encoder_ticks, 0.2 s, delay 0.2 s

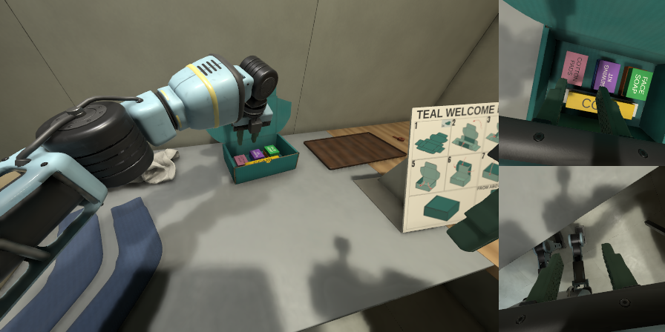R joints 158 52 -78 125 130 -106 81, 339 -214 1049, 0 1 -100, 0 -100 -1, 50. L joints 133 3 -87 48 75 -92 72, 711 75 920, 31 16 -94, 47 -89 0, 38. Torso joints 285. Base. Head 7 39. Camera 235 9 1197, 77 9 -63, 12 -99 0
3840,2640,1158,3470,3524,837,2973,50,3561,2081,1056,2596,2897,1002,2866,38,285,0,0,2048,2125,2492

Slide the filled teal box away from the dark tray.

3838,2641,1157,3472,3522,838,2973,50,3553,2212,1006,2775,2848,1050,2924,38,287,0,0,2048,2127,2492
